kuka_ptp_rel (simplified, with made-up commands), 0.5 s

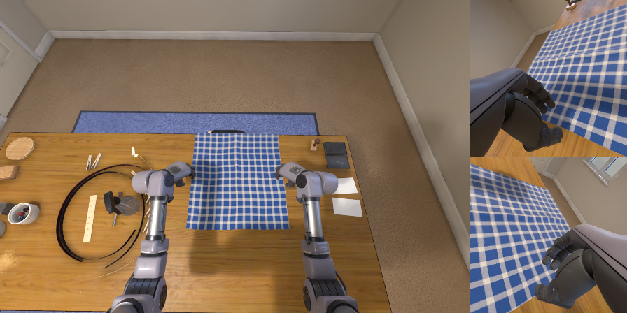R joints 3 2 96 27 -71 -44, 468 -210 94, 0 0 -100, 75 67 0, 32, tips 15 23 124, 23 70 125, 5 70 125, -13 70 122, -33 71 109. L joints 3 2 95 27 -71 -44, 469 210 95, 0 0 -100, -74 67 0, 32, tips 15 -23 124, 23 -71 126, 5 -71 125, -13 -70 122, -33 -71 109. Torso joints 720. Base. Head 0 66. Camera 219 0 910, 41 0 -91, 0 -100 0

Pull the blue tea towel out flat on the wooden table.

R: GRIP(32.4)
L: GRIP(32.4)
SET_base({forward -135.6, left -0.8, turn_left 0.00})
